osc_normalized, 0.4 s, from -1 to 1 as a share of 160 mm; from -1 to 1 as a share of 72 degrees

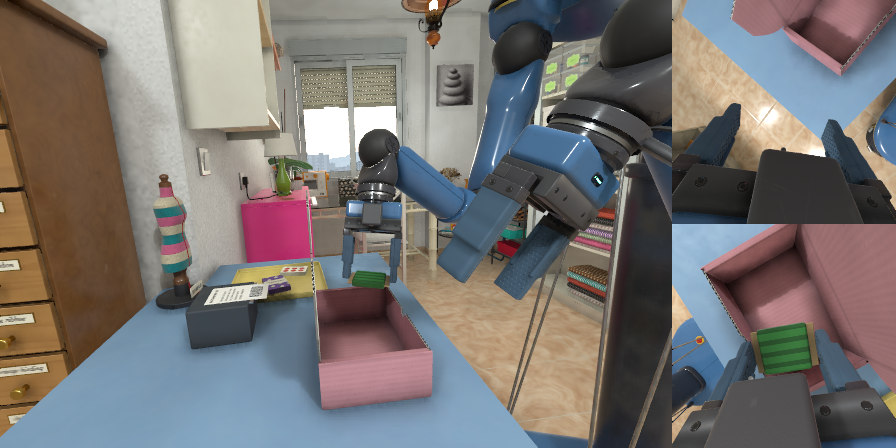R 515 -77 131, 23 28 -93, 88 -48 7, 69. L 498 174 215, 49 -21 -85, -86 -28 -43, 94. Base. Camera 702 398 325, -26 -94 -20, -96 28 -6

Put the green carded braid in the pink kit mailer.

[0.175, 0.385, -0.338, 0.006, 0.045, 0.229, -0.37, 0.000, 0.000, 0.000, 0.000, 0.000, 0.000, -1.00, 0.000, 0.000, 0.000]
